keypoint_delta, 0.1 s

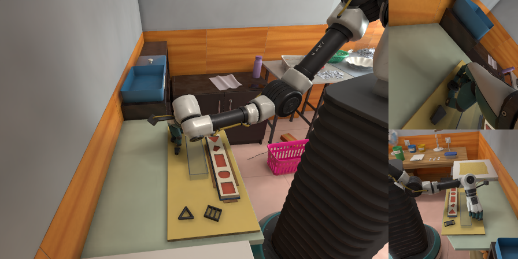R -81 513 644, -1 100 0, -36 0 93, 13, tips 18 27 106, 18 65 107, 6 44 69, -10 40 61, -21 40 55. Base. Camera 1371, -1 58 81, 100 2 0

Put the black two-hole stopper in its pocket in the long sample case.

R500500500495501512505501488t500503499i501495498m500500497r500500498l500500498 B500500500
